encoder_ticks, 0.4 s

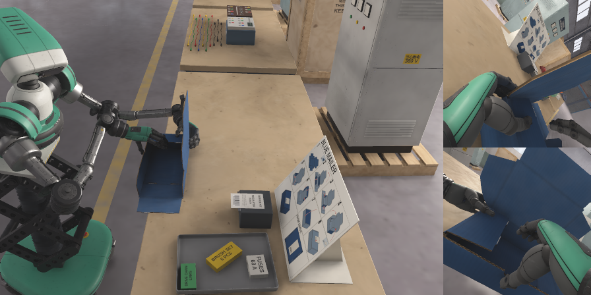R joints 63 34 -65 128 9 -88 73, 507 -12 89, 40 12 -91, 91 3 40, 91, tips 14 -6 124, 21 100 125, 4 100 125, -13 100 122, -28 98 105. L joints 47 18 -13 64 103 -67 20, 625 76 78, -28 -96 1, -94 28 18, 45, tips 20 -16 125, 21 -75 125, 4 -76 126, -12 -82 122, -27 -78 109. Torso joints 204. Base. Camera 744 -1351 1012, 2 83 -56, 100 0 4
2765,2433,1308,3505,2145,1051,2873,91,14,-6,124,21,100,125,4,100,125,-13,100,122,-28,98,105,2577,2250,1896,2780,3217,1284,2271,45,20,-16,125,21,-75,125,4,-76,126,-12,-82,122,-27,-78,109,204,0,0,2048

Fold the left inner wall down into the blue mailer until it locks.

2780,2324,1340,3378,2276,1045,2875,93,15,-8,124,21,101,126,4,101,125,-13,102,122,-28,100,105,2608,2284,1868,2789,3184,1262,2324,51,15,-11,125,21,-80,125,4,-80,126,-12,-85,122,-27,-83,110,204,0,0,2048
